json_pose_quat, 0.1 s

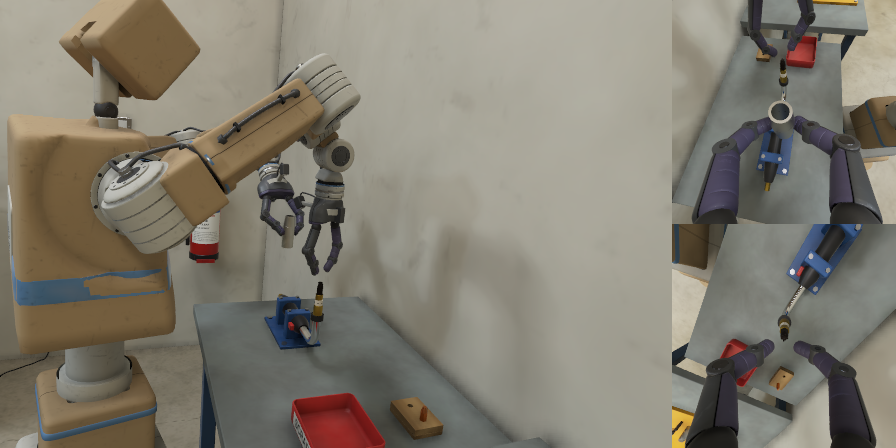R 416 -111 233, 0 0 -100, 96 28 0, 22, tips 0 -19 146, 0 19 146. L 425 59 268, -4 -71 -71, -100 5 0, 19, tips 0 17 145, 0 -19 146. Base. Camera -128 -883 537, 58 79 -22, 81 -57 10
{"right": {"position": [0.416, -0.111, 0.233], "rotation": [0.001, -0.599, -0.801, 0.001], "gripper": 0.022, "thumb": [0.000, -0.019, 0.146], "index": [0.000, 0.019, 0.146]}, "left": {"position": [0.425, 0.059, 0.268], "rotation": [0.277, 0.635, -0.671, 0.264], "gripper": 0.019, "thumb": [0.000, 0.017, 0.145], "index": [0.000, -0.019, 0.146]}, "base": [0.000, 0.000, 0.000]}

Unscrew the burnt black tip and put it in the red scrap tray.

{"right": {"position": [0.415, -0.113, 0.232], "rotation": [0.002, -0.599, -0.800, 0.001], "thumb": [0.000, -0.020, 0.146]}, "left": {"position": [0.425, 0.056, 0.267], "gripper": 0.004, "thumb": [0.000, -0.024, 0.117], "index": [0.000, 0.037, 0.098]}}
